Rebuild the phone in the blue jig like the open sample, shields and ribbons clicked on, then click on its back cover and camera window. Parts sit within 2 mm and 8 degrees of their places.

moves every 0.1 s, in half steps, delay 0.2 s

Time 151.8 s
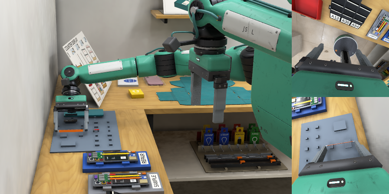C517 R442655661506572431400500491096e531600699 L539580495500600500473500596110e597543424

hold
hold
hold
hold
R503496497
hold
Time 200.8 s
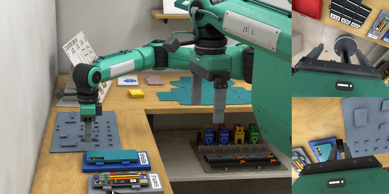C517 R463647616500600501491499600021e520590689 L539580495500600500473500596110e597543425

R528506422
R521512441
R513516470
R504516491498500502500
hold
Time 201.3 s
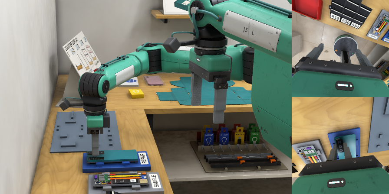C517 R470650597500600501491499600021e514591679 L539580495500600500473500596110e597543425

R502502502
hold
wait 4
R502498502
hold
hold
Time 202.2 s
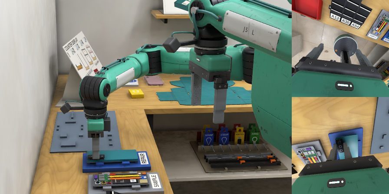C517 R470651597500600500491500600021e514592679 L539580495500600500473500596110e598543424

hold
R502504500
R502510500
hold
hold
hold
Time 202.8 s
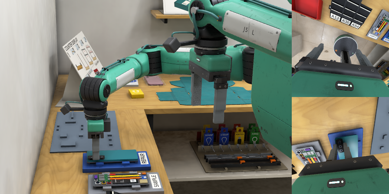C517 R470652598500600500491500600021e514593679 L539580495500600500473500596110e598543424

R502500500502500500510
R502500500502500500508
R502500500500500500500
hold
R502494500
R502484500
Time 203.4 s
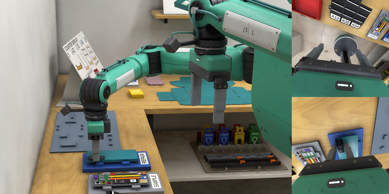C517 R470653598500600501491499600029e514593679 L539580495500600500473500596110e597543425

R502482500
hold
hold
R502500500500500500471
hold
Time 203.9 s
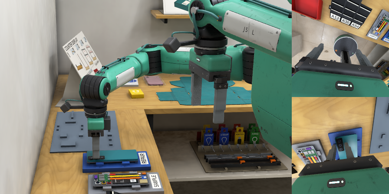C517 R470650598500600501491499600029e514592679 L539580495500600500473500596110e597543425

hold
hold
hold
hold
hold
hold
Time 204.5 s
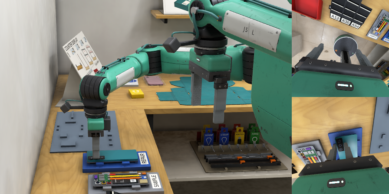C517 R470651598500600501491499600004e514592679 L539580495500600500473500596110e598543424

hold
R502504500
R502510500
R502514500
R502516500
R502524500
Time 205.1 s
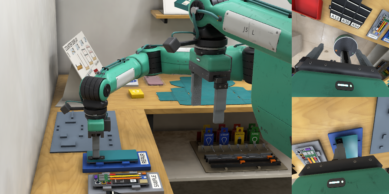C517 R470652598500600500491499600000e514593679 L539580495500600500473500596110e597543424

R502532500
R502532500
R502530500
R502522500
R502512500
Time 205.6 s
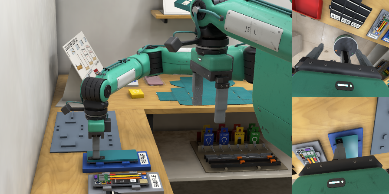C517 R470652598499600500491500600000e514593679 L540580495500600500473500596110e597543425

R502506500e500498500
R502502500e500496500
R502500500e500498500
hold
hold
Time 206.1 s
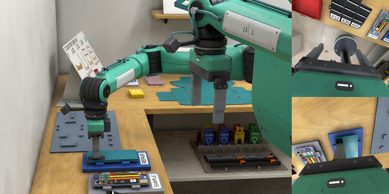C517 R470652598500600501491499600000e514592679 L539580495500600500473500596110e597543424

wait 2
R502486500
R502468500
R502438500
R502416500500500500540
R502408500500500500540e495462495
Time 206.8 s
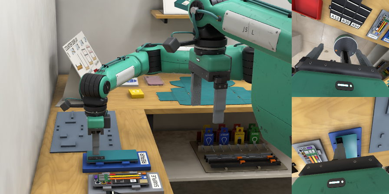C517 R470645598500600500491500600000e514590679 L539580495500600500473500596110e597543424

R502410500500500500540e494462492
R502430500500500500540e495472493
R502454500500500500540e495482493 Le498498500
R502478500500500500540e498490498
R502494500500500500530 Le498506502
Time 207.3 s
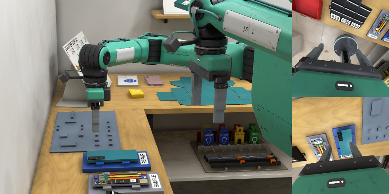C517 R470625598500600500491500600080e514581679 L539580495500600500473500596110e598542424

hold
hold
hold
hold
R502500500
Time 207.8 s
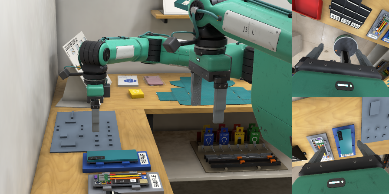C517 R470625598500600500490500600110e514582679 L539580495500600500473500596110e598543425

hold
hold
hold
hold
hold
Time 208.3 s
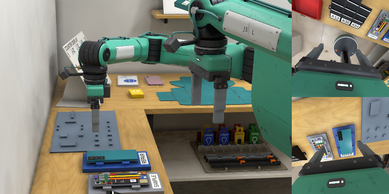C517 R470625598500600500491500600110e514582679 L539580495500600500473500596110e598543424

hold
hold
hold
hold
hold
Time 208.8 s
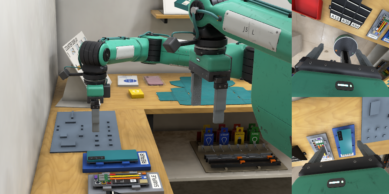C517 R470625598500600500491500600110e514582679 L539580495500600500473500596110e598543424

done
